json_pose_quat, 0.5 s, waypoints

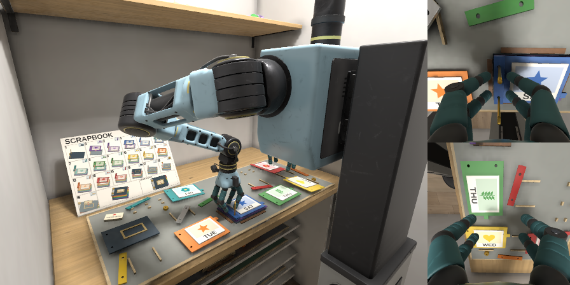R 326 -241 127, 0 0 -100, 100 3 0, 72, tips 19 -44 131, 19 44 131, -19 44 131, -19 -44 131. L 311 64 49, 0 0 -100, 1 -100 0, 24, tips 19 20 131, 19 -20 131, -19 -20 131, -19 20 131. Base. Camera -256 520 501, 78 -55 -29, -58 -81 -1
{"right": {"position": [0.326, -0.241, 0.127], "rotation": [0.002, 0.695, 0.719, 0.000], "gripper": 0.072, "thumb": [0.019, -0.044, 0.131], "index": [0.019, 0.044, 0.131], "middle": [-0.019, 0.044, 0.131], "ring": [-0.019, -0.044, 0.131]}, "left": {"position": [0.311, 0.064, 0.049], "rotation": [0.001, -1.000, -0.005, 0.000], "gripper": 0.024, "thumb": [0.019, 0.020, 0.131], "index": [0.019, -0.020, 0.131], "middle": [-0.019, -0.020, 0.131], "ring": [-0.019, 0.020, 0.131]}, "base": [0.000, 0.000, 0.000]}

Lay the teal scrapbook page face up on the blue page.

{"right": {"gripper": 0.073, "thumb": [0.019, -0.044, 0.132]}, "left": {"position": [0.326, 0.067, 0.111], "rotation": [0.000, -0.999, -0.055, -0.001], "gripper": 0.025, "middle": [-0.019, -0.020, 0.132], "ring": [-0.019, 0.021, 0.131]}}
